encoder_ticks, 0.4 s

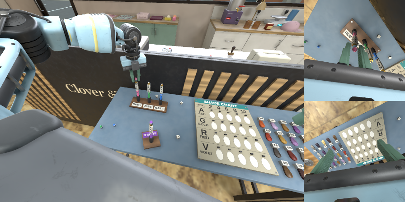R joints 130 58 -84 114 -69 107 -120, 398 -280 1180, 0 0 -100, 0 100 0, 110. L joints 128 40 -117 81 -72 79 78, 564 295 1032, 0 0 -100, 68 -74 0, 20. Torso joints 469. Base. Head 22 47. Camera 145 30 1388, 63 26 -73, 38 -92 0
3528,2703,1092,3341,1262,3267,683,110,3508,2507,714,2967,1224,2947,2932,20,469,0,0,2048,2303,2586

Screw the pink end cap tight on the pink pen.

3531,2702,1094,3341,1263,3269,684,110,3550,2491,649,2969,1265,2916,3501,20,468,0,0,2048,2303,2586
